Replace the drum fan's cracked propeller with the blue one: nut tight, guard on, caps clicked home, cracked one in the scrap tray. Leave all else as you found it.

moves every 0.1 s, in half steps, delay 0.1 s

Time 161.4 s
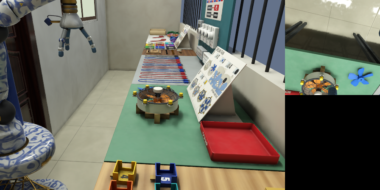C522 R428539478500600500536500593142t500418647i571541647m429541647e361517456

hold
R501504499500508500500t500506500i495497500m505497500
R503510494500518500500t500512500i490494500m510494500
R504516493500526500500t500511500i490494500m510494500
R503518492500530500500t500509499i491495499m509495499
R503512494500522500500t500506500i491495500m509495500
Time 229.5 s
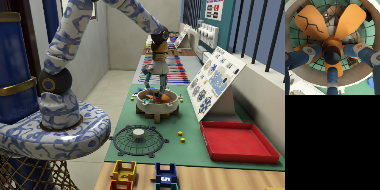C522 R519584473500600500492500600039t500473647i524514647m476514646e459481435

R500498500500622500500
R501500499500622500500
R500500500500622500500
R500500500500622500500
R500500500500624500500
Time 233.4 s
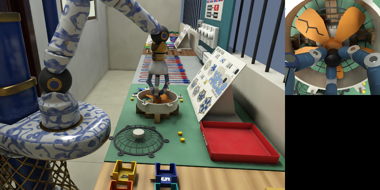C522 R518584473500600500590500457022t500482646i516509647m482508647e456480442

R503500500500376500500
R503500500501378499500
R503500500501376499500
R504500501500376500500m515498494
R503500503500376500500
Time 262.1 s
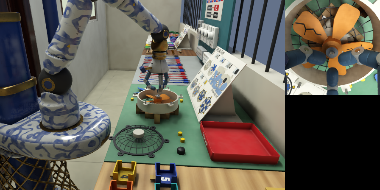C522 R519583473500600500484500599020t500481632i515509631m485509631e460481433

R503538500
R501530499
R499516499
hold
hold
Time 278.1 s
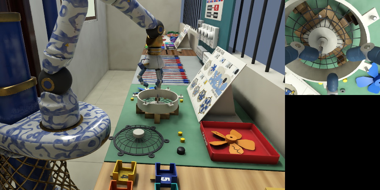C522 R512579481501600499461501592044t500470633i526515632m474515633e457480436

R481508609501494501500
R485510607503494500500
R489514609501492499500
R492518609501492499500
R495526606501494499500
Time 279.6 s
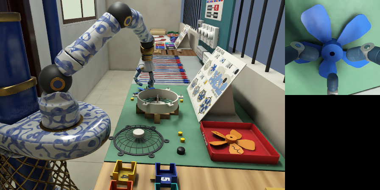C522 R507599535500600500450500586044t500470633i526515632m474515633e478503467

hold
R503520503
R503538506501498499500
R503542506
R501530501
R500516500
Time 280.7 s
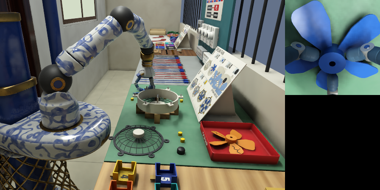C522 R508607536501600500449500586040t500473633i525514632m476514633e480507469

Rt500504500i496498500m505497500
Rt500498500i501500500m505497500
Rt500499500i500499500m501499500
Rt500503498i495497498m505497497
Rt500507496i490494495m507496495
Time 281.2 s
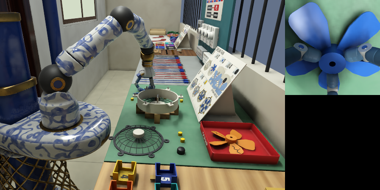C522 R508607536501600500449500586034t500474633i523513633m480511633e480507469

Rt500506497i492495496m506496496
Rt500506497i492495495m507496495
Rm507496496
hold
hold
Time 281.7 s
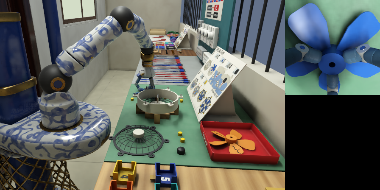C522 R508607536501600500449500586032t500475632i521512632m481511632e480507469

R499478499500502500500
R500454497500504500500
R503426489500508500500
R504408479500512503500
R509404460499516501500i492495496m507495496
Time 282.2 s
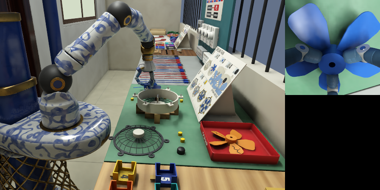C522 R508593534500600500454500589032t500476632i521512632m481511632e477500464

R515408444500516500500t500507496i491494495m508494495
R516420428500516500500t500508496i490493494m509493494
R519432417499516501500i489493494m510493494
R523446407499516501500
R526456398499516501500
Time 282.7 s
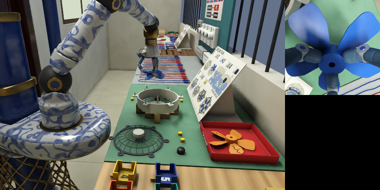C522 R513573514501600501468500595031t500476632i521512632m481511632e468487450

R526468393499518501500
R526478393499518501500
R528490391499516501500
R526500390499516501500
R525516400499516501500
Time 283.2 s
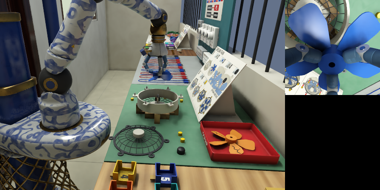C522 R520569486500600501483499598031t500476632i521512632m481511632e459481437

R521528415499514501500
R513538445497510500500t500507496i492493495m508494495
R506540477t500508495i491493494m509493494
R501528496500502500500t500509495i490492494
hold
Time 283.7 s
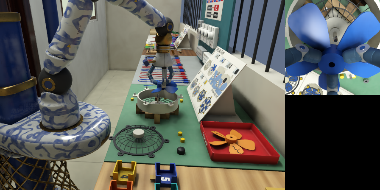C522 R523577474500600500490500600031t500475632i521512632m481511632e460481433

R499500499t500507496i492494495m507494495
R500500500499500499500t500506497i494495497m505495497
R500500500
hold
Ri494494496
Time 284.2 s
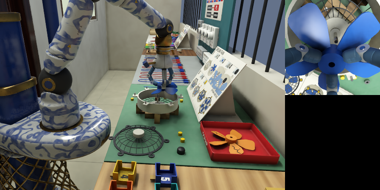C522 R523578474500600500490500600032t500475632i521512632m480510632e460481434

R496502499
R493506499
R493508499
R494508500497500500500
R493508499
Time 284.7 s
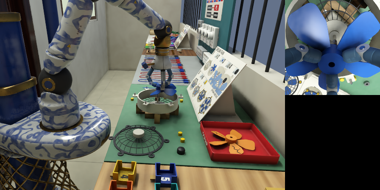C522 R521579473500600499490501600032t500475632i521511632m481510632e460481434

R492508500
R492508500t500507496i493494496m506495496
R492508500499500499500
R493508499i492494495m507494495
R496508499
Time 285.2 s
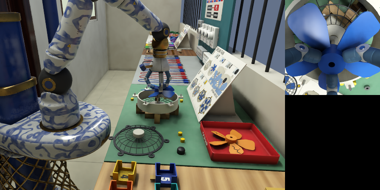C522 R519582473501600498490502600032t500475632i521511632m481510632e459480434

R499510499
R500512500
R500510500
R500510500
R500512500
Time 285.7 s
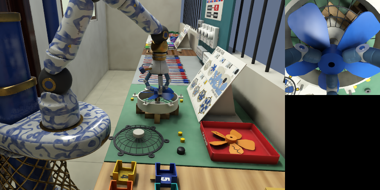C522 R519585473501600498490502599032t500475632i521511631m481510632e460481434

R500512500
R500510500
R500510500
R500512500
R500512500
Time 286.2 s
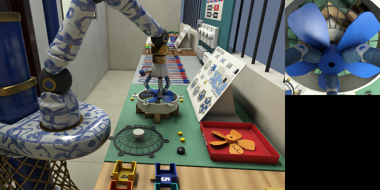C522 R519588473501600498490502600032t500475632i521511631m481510632e462482435

R500510500
R500510500
R500510500
R500510500
R500510500
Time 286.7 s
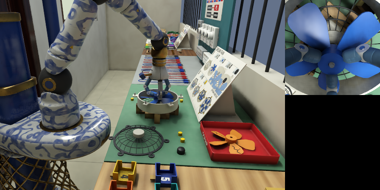C522 R519591473501600498490502599032t500475632i521511631m481510632e464483435

R500512500
R500512500t500508495i493493495m506494496
R500510500
R499506499
hold
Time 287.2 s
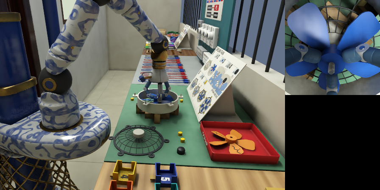C522 R519593473501600498490502599032t500475632i521511631m480510632e465484435

Rt500509495i492493495m507494495
R500502500t500510495i491492494m508493494
Rt500508496i492493496m507494496
Rt500504498i497497498m503497498
Rt500499500i500500501m500500501
Ri501501500m499501500
Rt500498500i501501500m498501500
Rt500498500i502501500m498501500
Rt500496500i503502500m496502500
Rt500496500i503501500
Ri501500500m496502500
Rt500498500
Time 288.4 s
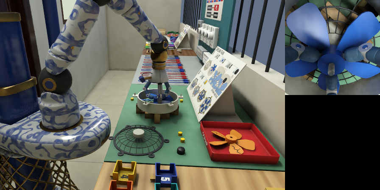C522 R519594473501600498490502599041t500470631i525513632m477512632e465484435

R500498500t500498500
R500480500
R500456500t500501501i500501500m499501501
R501438504i501501501
R506434511i499501501m501501501
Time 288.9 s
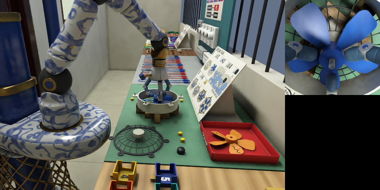C522 R519588474501600498490502600043t500468632i525513632m474513632e461481434

R517448534t500504501i496499501m504499501
R528466562
R535486587t500504500i496498500m505498500
R540498598501500501500t500505500i497498500
R543510601
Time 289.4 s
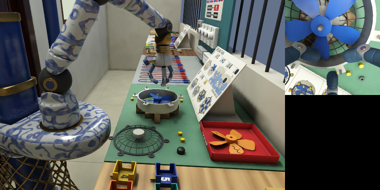C522 R525578488501600498490502599035t500473633i521512633m479512633e469487441

R541518602503500500500t500499500
R541524602t500502498i495497497m505497497
R542530597t500499500i499500500m500499500
R540540595t500504499i495497498m505497498
R540548592503500497500t500502501i502501501m498501501
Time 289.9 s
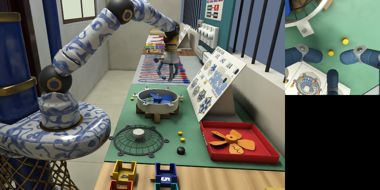C522 R536583514499600498490502600028t500476632i517510631m482510632e484505459

R535562584
R528572565503500497500
R518570541i502501501
R510558518
R503534506
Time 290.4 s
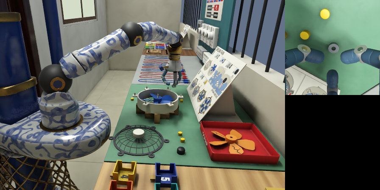C522 R543600531500600499490501600028t500478633i519511632m481511632e489524472

R501514501
hold
hold
R501520499501500501500
R504540499
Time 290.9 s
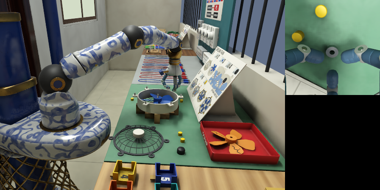C522 R544603531500600500490500600029t500478633i519511633m480511632e490525472

R504542499
R500530500
R500516500
R500506500
Rt500499500
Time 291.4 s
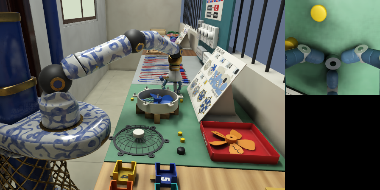C522 R544611531500600500490500600029t500478632i519511632m480511632e491528473

Rt500503500i498499500m502499500
Rt500505500i496498500m504498500
hold
Rt500504500i496498500m504498500
Rt500503500i496498500m504498500
Rt500500501i500500501
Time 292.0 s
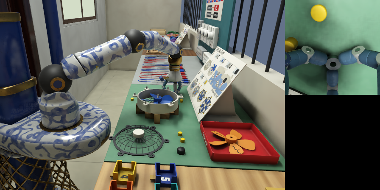C522 R544611531500600500490500600018t500484632i515509633m485509632e491528473

Rt500499500i499499500m501500500
Rt500501498i496498497m503498497
Rt500504497i493496496m506497496
Ri493496495m506496496
Rm506497497
hold
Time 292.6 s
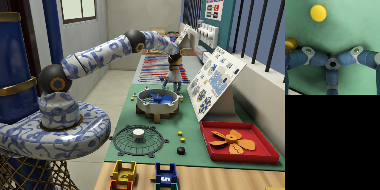C522 R544611531500600500490500600017t500484631i514508632m486508631e491528473

Ri494497497
hold
hold
R500480500
R499456496
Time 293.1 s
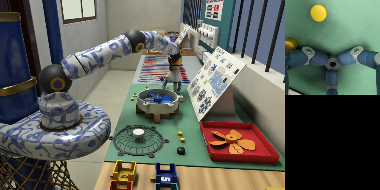C522 R544611531500600500490500600017t500484631i514508632m486507632e491527473

R492434483
R486422466
R478418446
R472426432e478416432
R468434422e472418426
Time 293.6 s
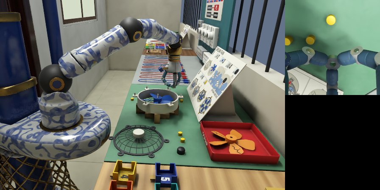C522 R541593523500600501490499600017t500484632i514508632m486507632e487510462

R465440416e462422428
R461448412e454428430
R461454409e448434433
R461460406i494496496e444440437
R460464405e440444441
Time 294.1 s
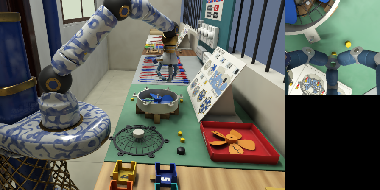C522 R531579500501600501490499600017t500484632i514508632m486507632e474490444

R458472403499500501500e437450447
R460480405e434458456
R465494413
R470508429
R481526455
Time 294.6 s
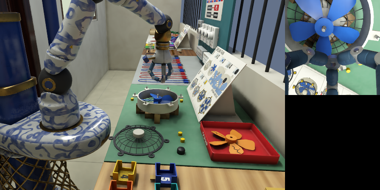C522 R521574477501600501490499600017t500484632i515508632m486507632e458480433

R492534480
R499526496
hold
hold
hold
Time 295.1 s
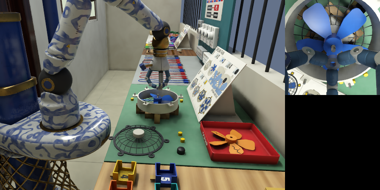C522 R519580473500600500490500600017t500484632i515508632m486507632e459480432

R500500500
R500504500
R500510500
R500512500
R500510500
R499510499
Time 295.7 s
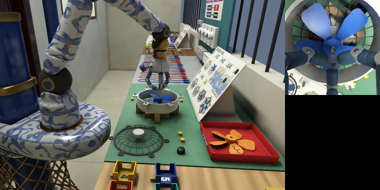C522 R519582473500600500490500600017t500484632i515508632m486507632e460481432

R497512500
R499512501
R501510501
R500510500
R500512500
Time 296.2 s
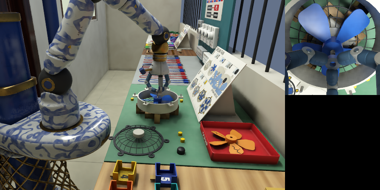C522 R519585473500600500490500600017t500484632i515508632m486507632e461482432

R500512500
R500510500
R499510499
R500512500
R500512500
